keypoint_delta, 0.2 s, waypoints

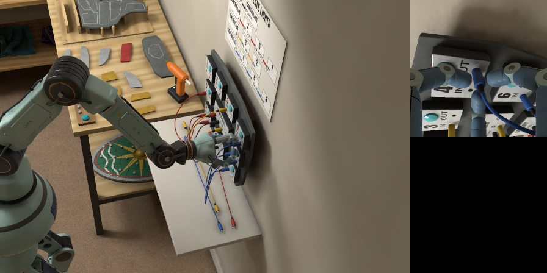R 164 1271 1126, 91 21 37, -29 94 18, 20, tips 0 -17 131, 16 10 131, -15 9 131. Base. Camera 2425, 4 74 67, 100 -5 0

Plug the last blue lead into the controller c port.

R482500495502493499497507502t500495502i503502501m495503501 B500500500
